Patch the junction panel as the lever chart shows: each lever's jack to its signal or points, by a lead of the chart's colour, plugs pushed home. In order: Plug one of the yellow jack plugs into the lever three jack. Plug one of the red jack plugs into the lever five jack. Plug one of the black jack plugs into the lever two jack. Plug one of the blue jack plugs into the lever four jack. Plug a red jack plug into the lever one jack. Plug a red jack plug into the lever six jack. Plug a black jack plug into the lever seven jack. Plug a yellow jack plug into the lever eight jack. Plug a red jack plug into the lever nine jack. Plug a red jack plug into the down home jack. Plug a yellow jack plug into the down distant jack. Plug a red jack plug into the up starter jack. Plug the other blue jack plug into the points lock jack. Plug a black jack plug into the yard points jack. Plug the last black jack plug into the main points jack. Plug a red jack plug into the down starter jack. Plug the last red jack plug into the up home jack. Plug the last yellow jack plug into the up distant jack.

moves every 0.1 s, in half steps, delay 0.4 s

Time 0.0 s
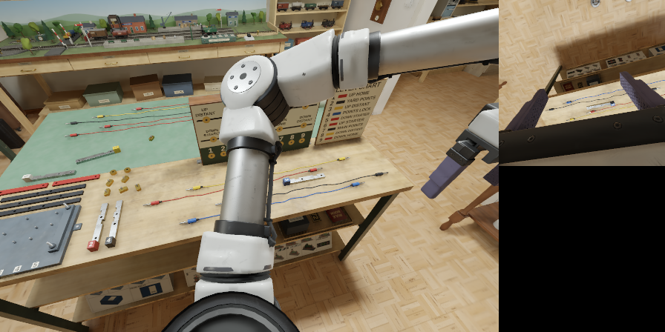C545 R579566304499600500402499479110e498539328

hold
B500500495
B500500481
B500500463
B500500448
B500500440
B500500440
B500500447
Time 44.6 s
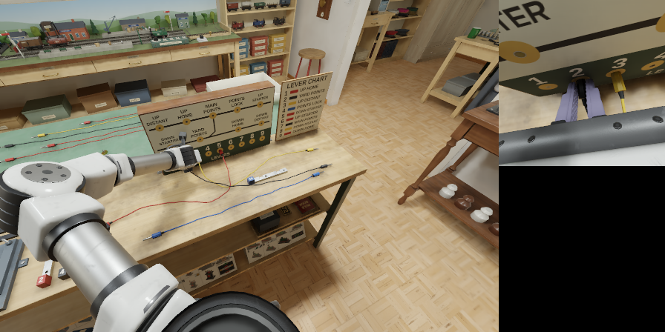C545 R431655408470571564590500543013e423566298

hold
hold
hold
R500498498500500500512
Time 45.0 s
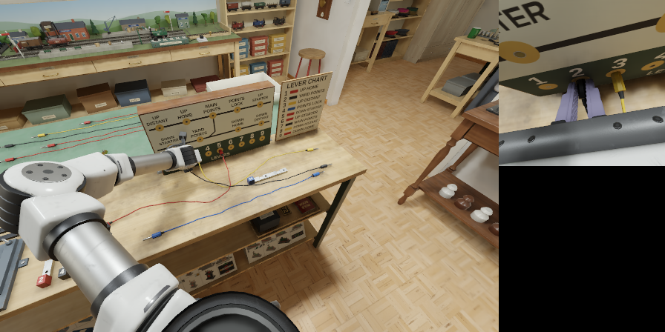C545 R430655408470571564590500543013e423566299

hold
hold
hold
hold
R506490490
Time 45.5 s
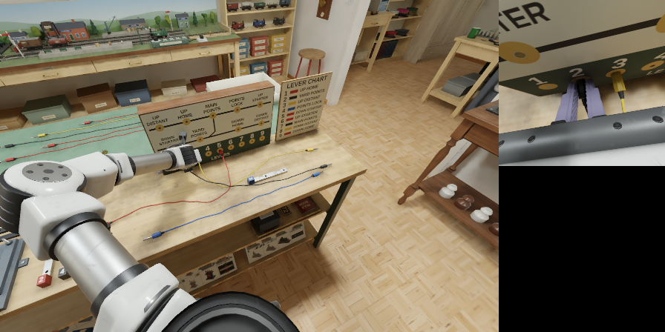C544 R432648411470571563590500543013e424559301

R512478474
R516458452500496500500
R520440434500490500500e490442462
R514448424500474500500e496446470
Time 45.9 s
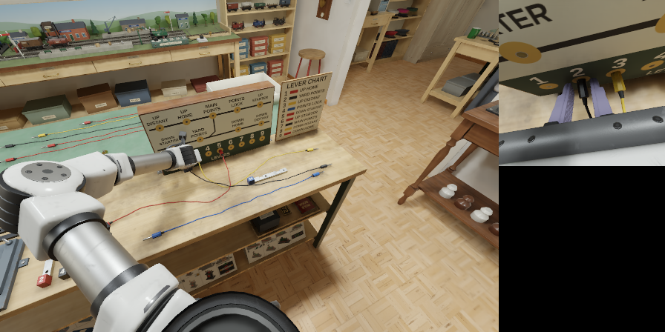C544 R432648411470571563590500543025e424559301

R502472422498456500500e500470486
R492494424498446500500e504492502
R486500428500442500500e504498508
R486504428500442500500e506502512
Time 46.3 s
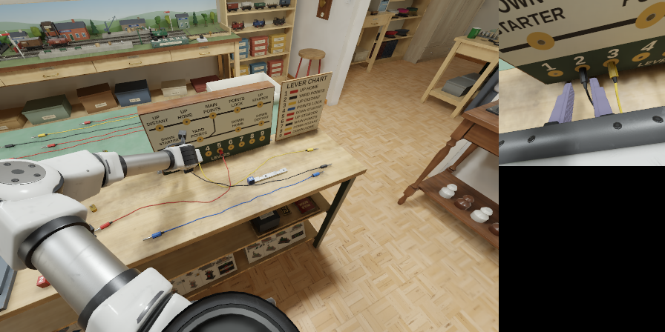C544 R435639401468571562589500546025e422551295

R486504428498442500518
R488504428498444500500
R488502428498444500500
R488504428498442500500
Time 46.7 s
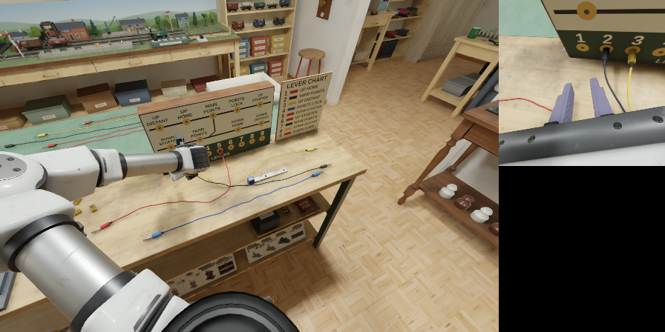C544 R434636385449571548568499574025e422547293

R488504428498442500500
R486504428498442500500
R486506428500442500500
R486522422500444500500
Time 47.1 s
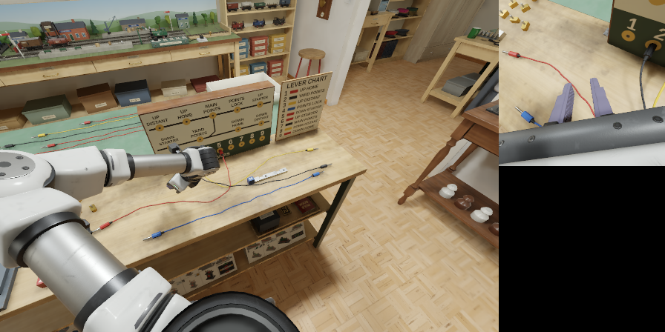C544 R432636372435571527538499592026e423549295

R486540416498448500500
R486558420498460500500
R488568434498474500500
R492558454498484500500
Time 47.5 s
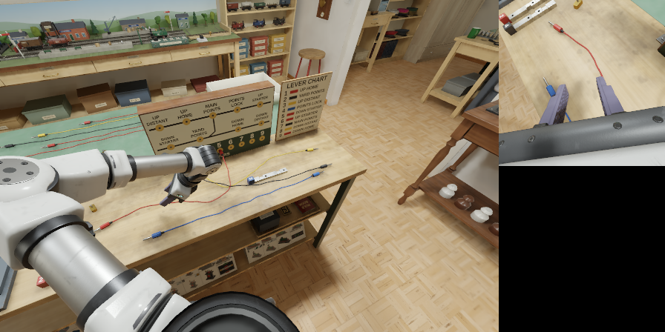C544 R429637355430572495492499600043e422552296

R498538472500492500500
R498518486500496500500
hold
hold
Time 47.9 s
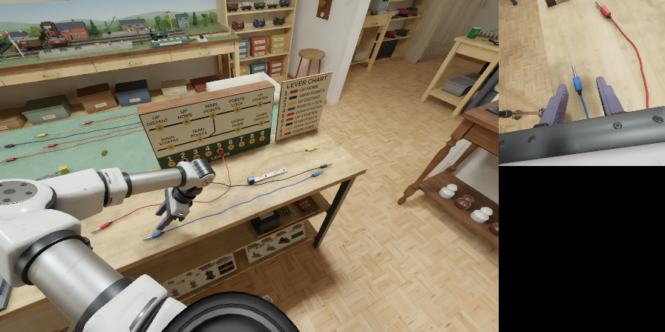C544 R427648339435571475464500593043e418560292

hold
R500500500500500500479
R498502500500498502500
R494506500500496502500
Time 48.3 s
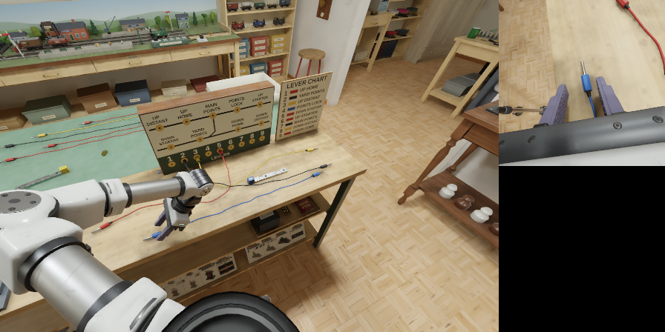C544 R426653335436571472460500592043e417564291

R492506502500496500500
R492506502500496500500
R494506500500496500500
R494506500500496500500
R494506500500496500500
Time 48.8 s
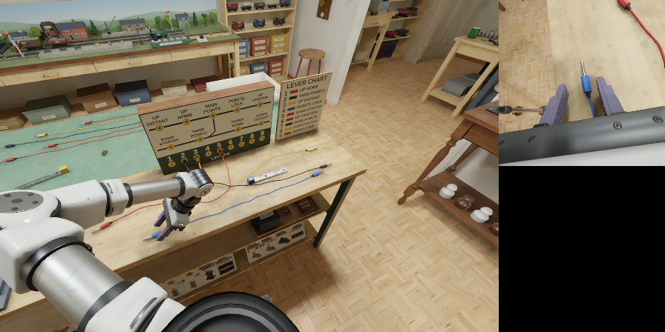C544 R425654335436571470458500591036e417564292

R494506500
R498508500
R500512500
R500512500
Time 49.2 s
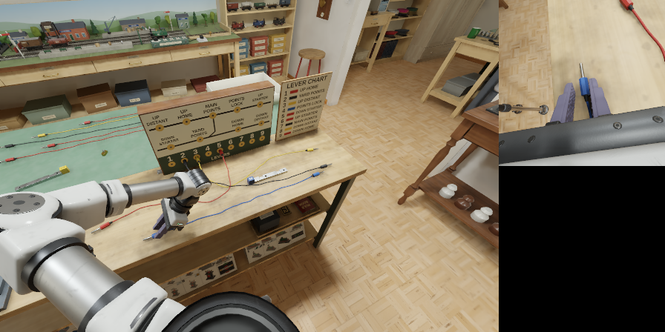C544 R424655335437571469456500590022e417565292

R500512500
R500512500
R500512500
R500512502
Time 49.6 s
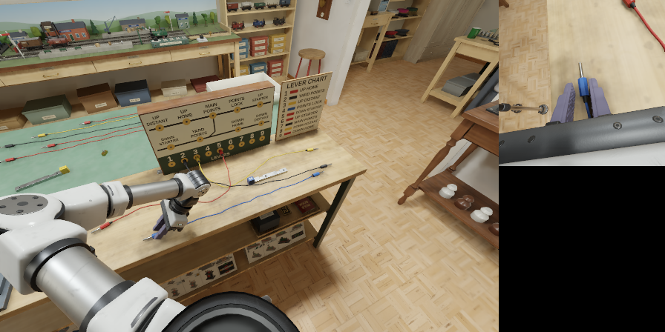C544 R423657335437571468455500589022e417566292

R500500500
R500498500
hold
hold
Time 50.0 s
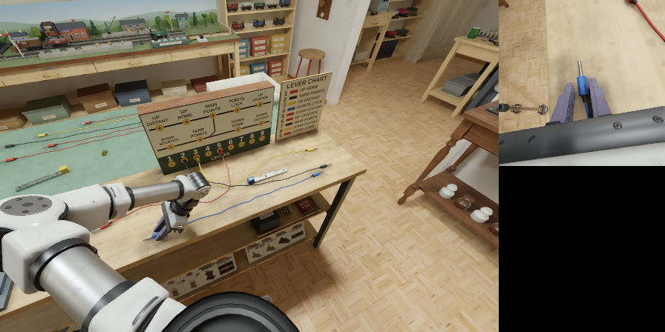C544 R423658335437570468455500589023e417568293

hold
hold
R500498502500500500477
hold
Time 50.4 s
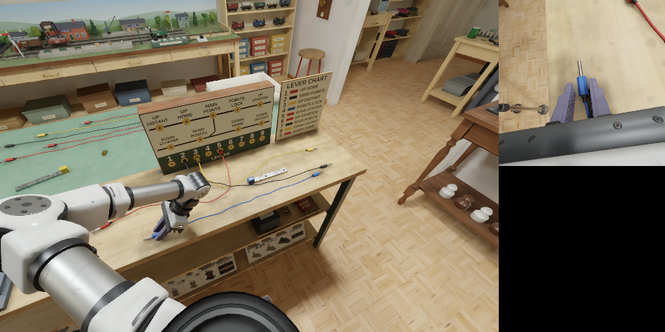C545 R422665332437571468455500589022e416575290

hold
R500498500
hold
hold
hold
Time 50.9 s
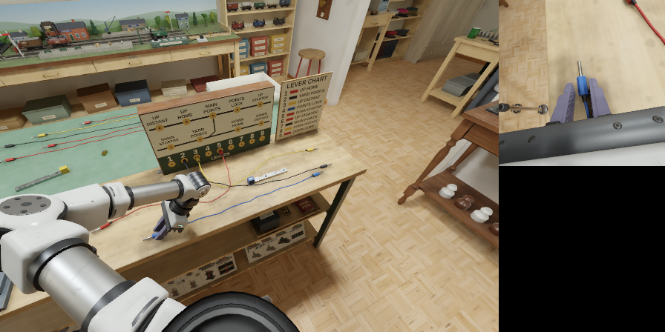C544 R423658335437571468455500589016e417567292

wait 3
R500484500
R500464502
R508436512500506502500
R518420526500516502500
R532438552500532500500
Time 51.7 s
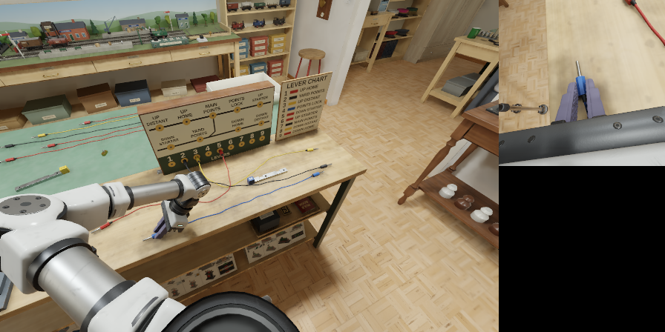C544 R423658335437571468455500589013e417567292

R546470574500546500500
R554492586500552500500
R554496586500552500500
R554494584502552500500
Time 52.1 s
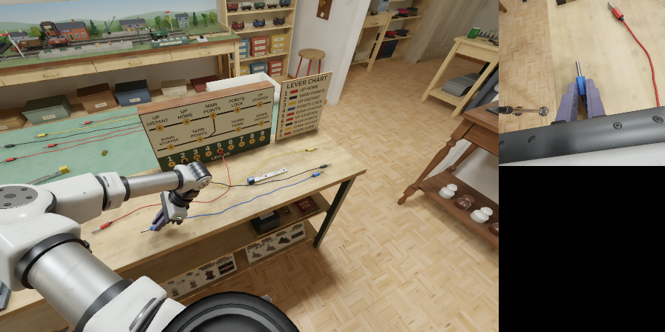C544 R425646338435570472460500592013e418559292

R554494584502554500500
R554494586502554500500
R554496586500552500500
R554496586500552500500
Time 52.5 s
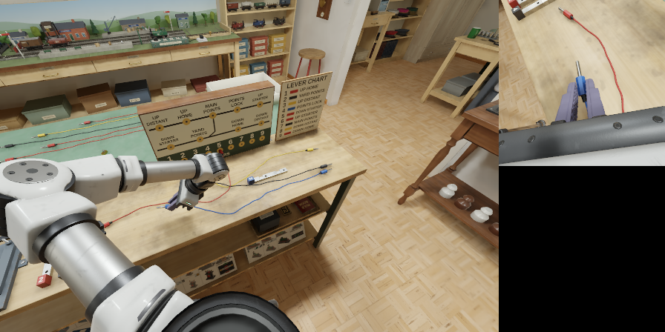C544 R435642355429570495494500600013e424556300

R554496584500552498500
R554494584502554498500
R552494584502554500500
R548500586502554500500
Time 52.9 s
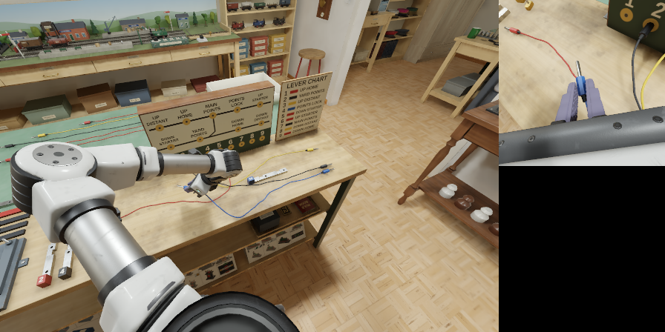C544 R446640373433570523532500595013e429554307

R540510584502552500500e508506510
R516528576500546498500e498516504
R496542564500540498500e492528500
R486540546500528498500e490528498
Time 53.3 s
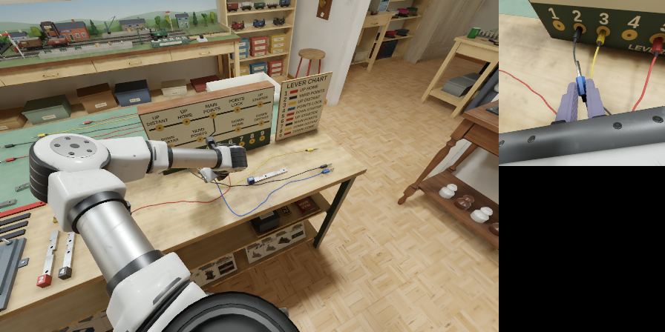C544 R456640389444571544562500579013e433553311

R486530528502518500500e494520498
R492514512e496510498
R496506502500502500500
R498500500
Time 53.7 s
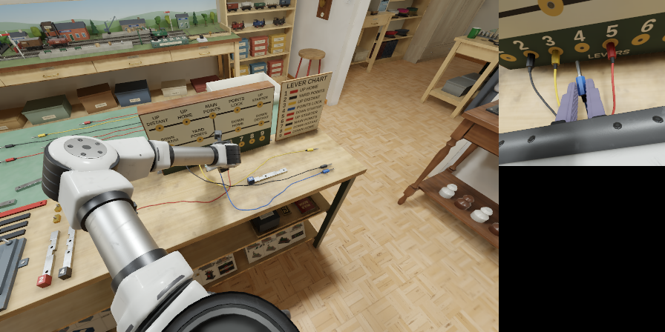C544 R462644407465571561587500550013e433557312

hold
hold
R494498506
R490498514500502500500
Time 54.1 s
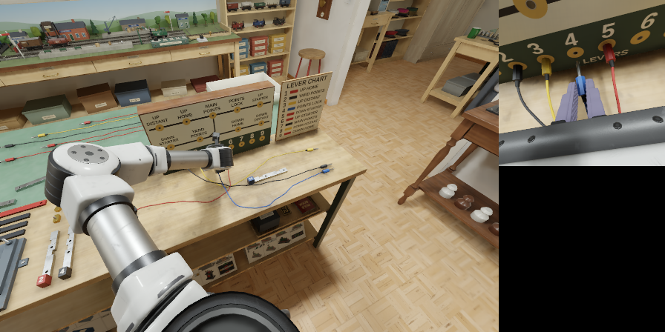C544 R461648411470570564591500542013e433559312

R490500518
R492502516
R494500514
R496500512500500500500
hold
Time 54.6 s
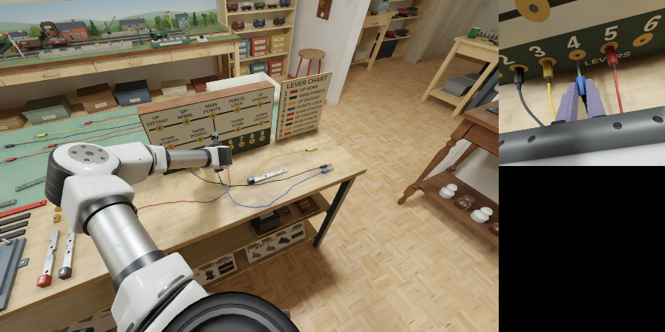C544 R460648412470570564591500542013e433559312

R498502502
hold
hold
hold
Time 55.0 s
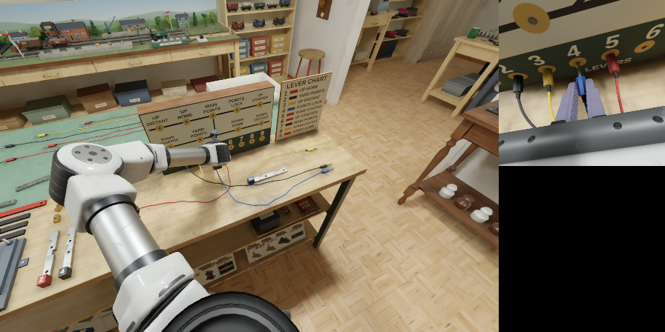C544 R458648416471571565591500541013e433560313

R496500508
R492500516
R490500522
R486500528
R484502530
R484500530
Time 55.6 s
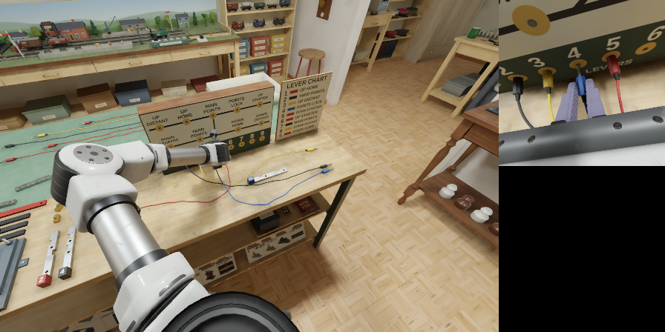C544 R458648416471571565591500541013e434560314

R484502532
R484502530
hold
hold
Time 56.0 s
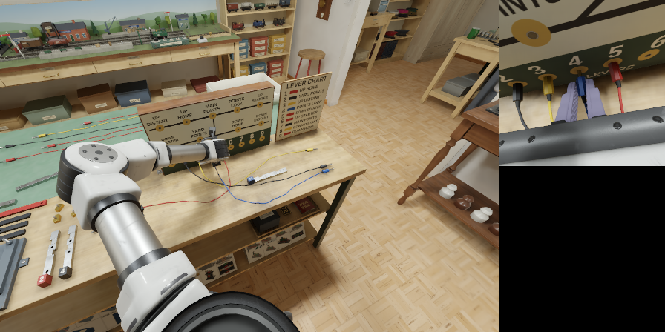C544 R457648419471572563591500542014e435561315

R496502504e502496502
R500500496
hold
R500500496
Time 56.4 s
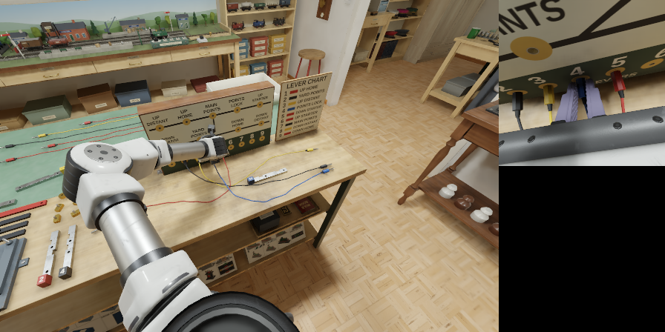C544 R455648422471572563591500542013e436562316

hold
hold
R500500500
hold
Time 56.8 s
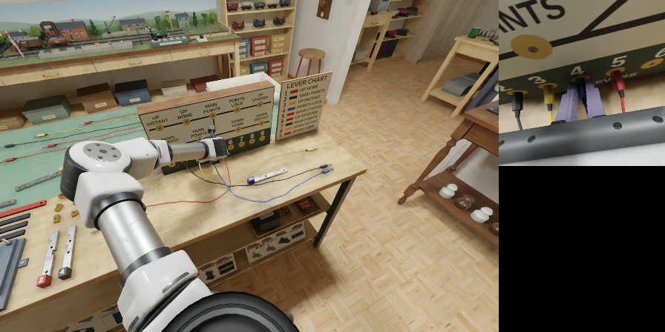C545 R454655419471571564591500542013e435568313

hold
hold
R500500500
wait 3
R500500500500500500512
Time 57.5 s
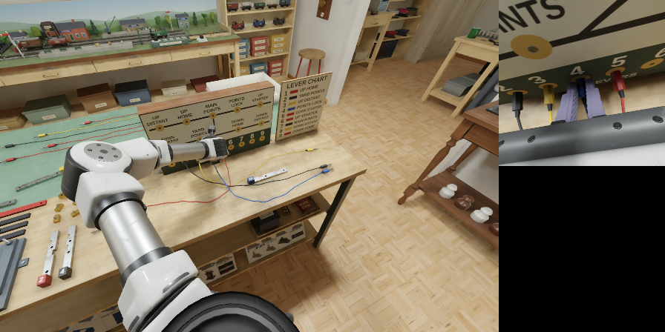C544 R455648422471571564591500542013e436561316

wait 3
R502496498
R506484486
R512468470
R520442452
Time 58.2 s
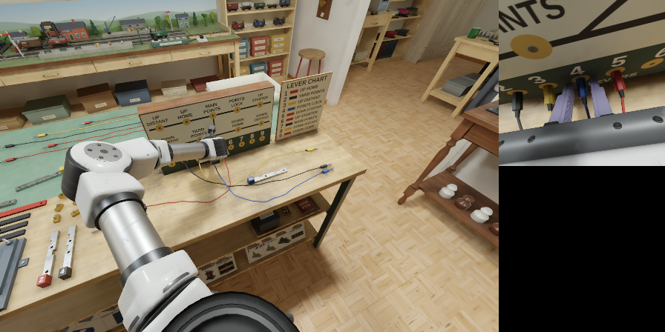C544 R455648422471571564591500542025e436561316

R526420436500504500500e480426456
R524408422500514500500e460434430
R518408414500524500500e438460404
R508410410500534500500e424488380
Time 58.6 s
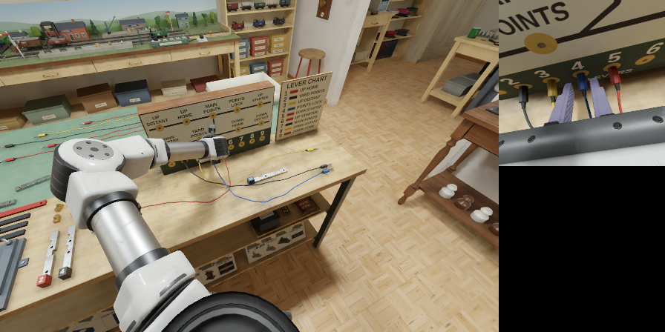C544 R457645419471571564591500542025e434558314

R504410408500542500500e426500364
R502410406500548500500e438496356
R504410406500550502500e454494356
R504410404500550502500e468498358
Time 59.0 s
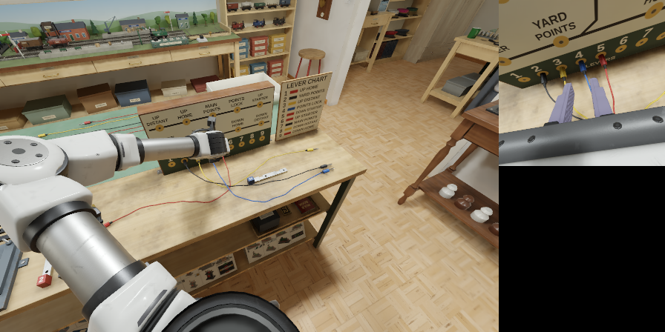C544 R462625401479571568595500530025e426546300

R504412404500550500500e484488360
R502410404500550500500e496492368
R504410404500550500500e494522382
R504410402500550500500e492556402
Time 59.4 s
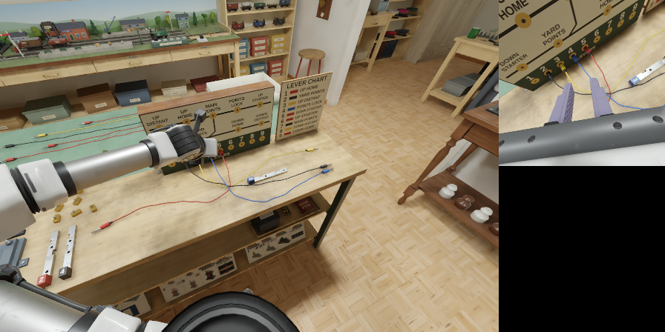C544 R463606381502571570600501497025e413545271

R504412404500550498500
R504420412500546498500
R504432424500540498500
R502452446500528500500
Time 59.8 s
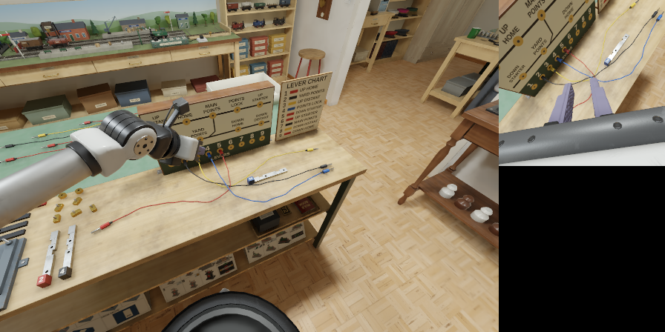C544 R464590363523571566594501467025e411545243

R500470468500518500500
R502486486
hold
hold
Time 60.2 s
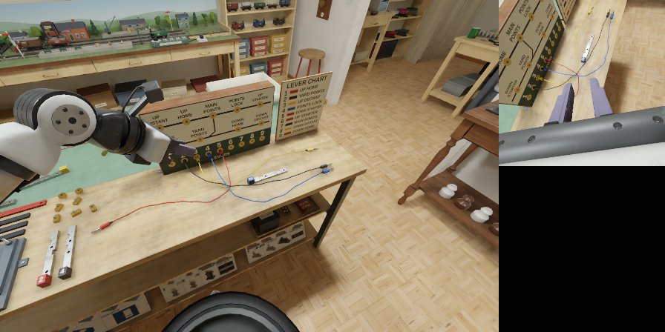C544 R465573345543571556579500439025e410557231

hold
hold
B500501500
B500502500
B500504500
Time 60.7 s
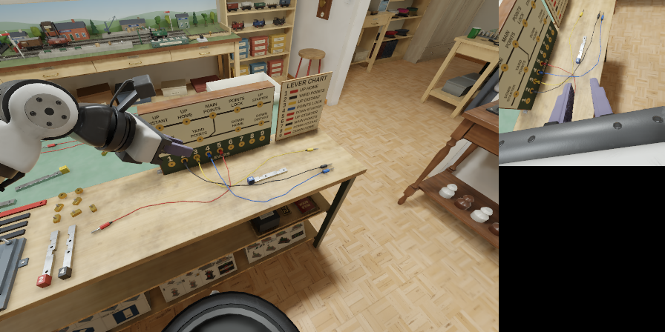C544 R466569340547571552574500433025e410559230

B499505499
B499507499
B499509499
B499510499
R498500500 B499511499
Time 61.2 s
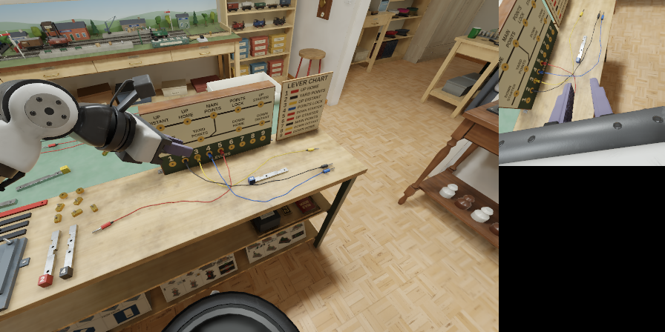C545 R464576338547571552574500433025e409566227

B499513498
B498515498
B498516498
B498517498
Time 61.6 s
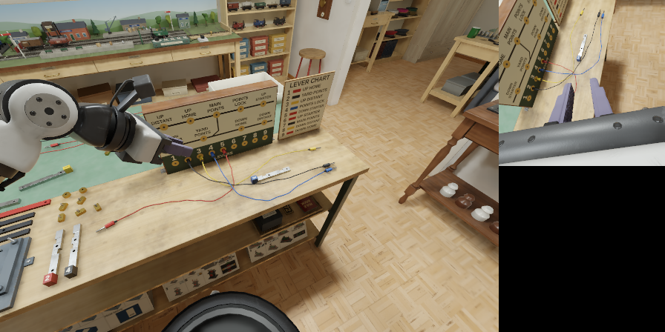C545 R467575338548571552574500432025e411565228

B498519498
B498520498
B498522498
B498523497
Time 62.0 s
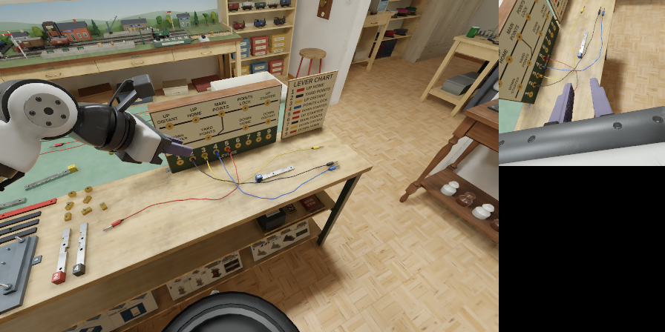C545 R461575337548571552574500432025e405565226

B497524497
B497525497
B497527497
B497529496
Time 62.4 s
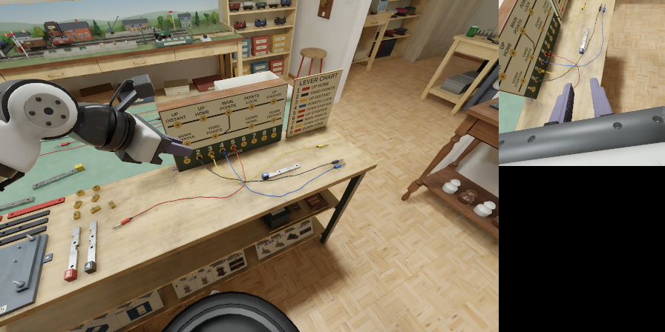C545 R463573339549571551572500431025e406563230

B497530496
B497531497
B497532497
B497533496
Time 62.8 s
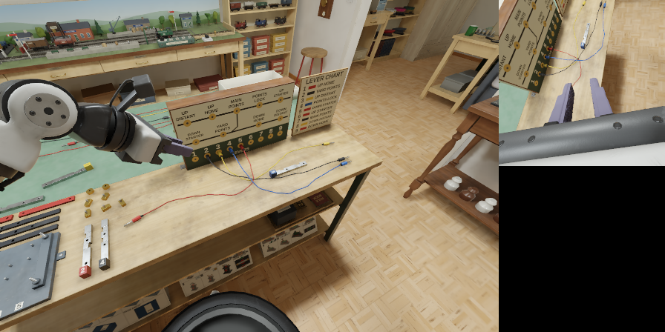C545 R466571334547571552574500432025e412562224

B497534496
B496535496
B496536496
B496537495
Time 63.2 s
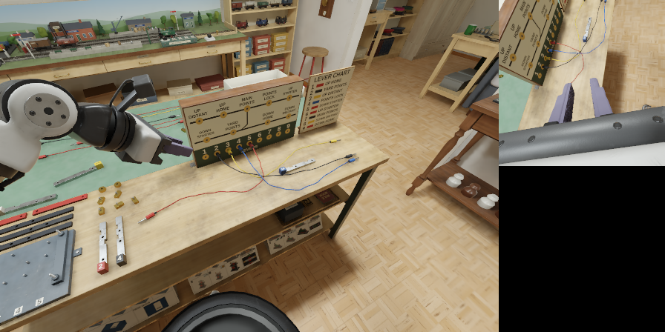C545 R466574334548571552573500432025e411564225

B496538495
B496539495
B496540496
B496541496
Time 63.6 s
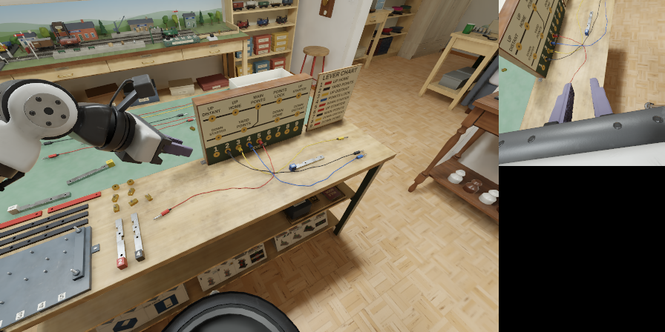C545 R461575338548571552573500432025e406566229

B496542495
B496543495
B496543495
B495544495
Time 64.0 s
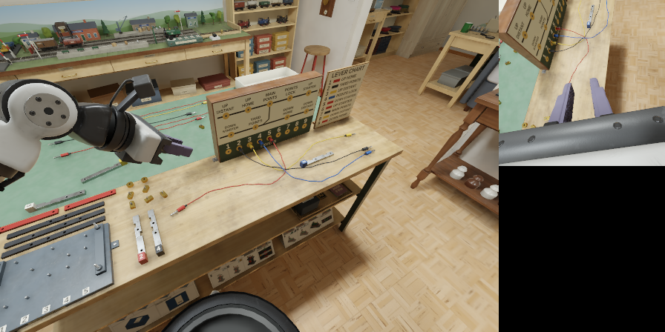C545 R467573339547571553575500434025e413563227

B495545495
B495545495
B496545494
B496546494
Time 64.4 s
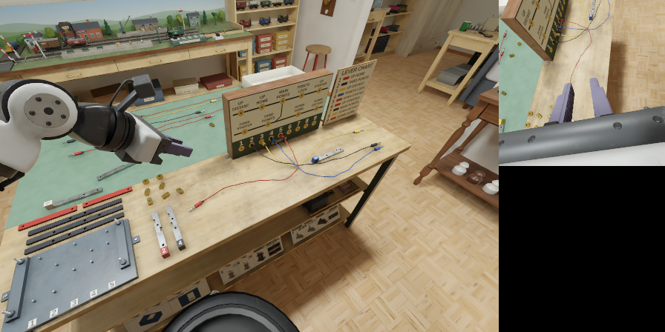C545 R463571337548571552573500432025e408561227

B495547494
B495547495
B495547495
B495548495
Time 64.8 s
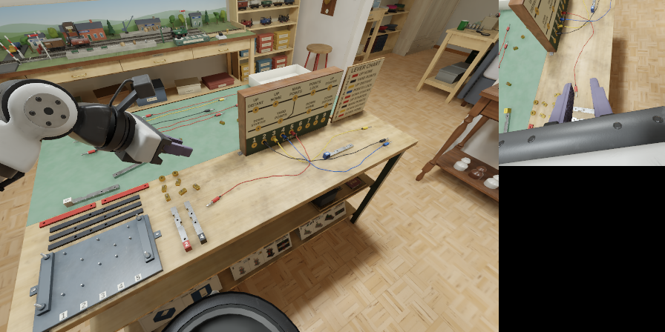C545 R463576341547571552574500433025e408567230

R500500502 B495548494
B495548494
B495548494
B495549494
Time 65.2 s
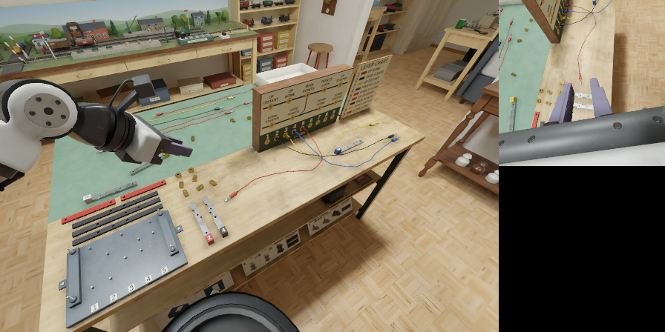C545 R466573337548571552573500432025e412564227

B496549495
B495549495
B495548494
B495548494
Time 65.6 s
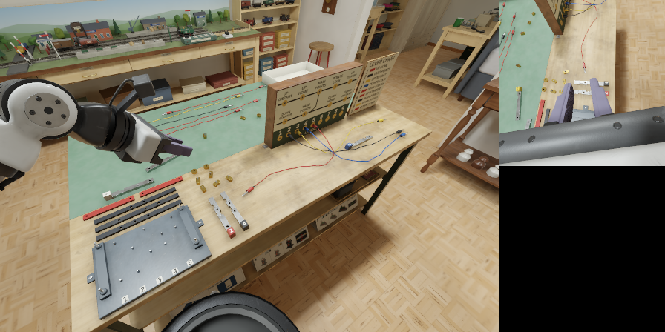C545 R463575335548571552573500432025e409565225

B495548494
B495548495
B495548495
B496548495
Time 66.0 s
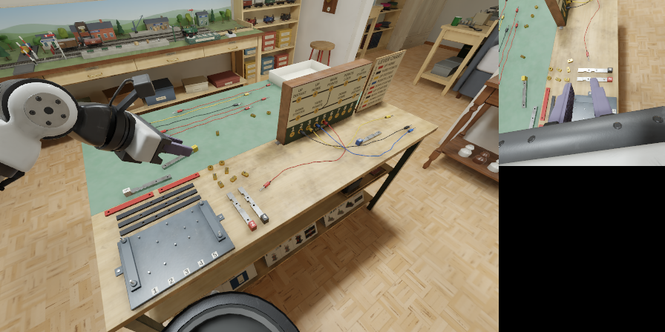C546 R465577334547571552574500433025e410567224

B496547494
B495547494
B495546494
B495546495
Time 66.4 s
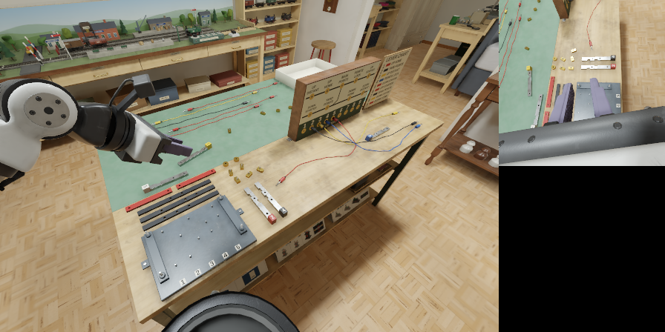C545 R463573336547571553575500433025e411564226

B495546495
B495545495
B496544495
B496543495
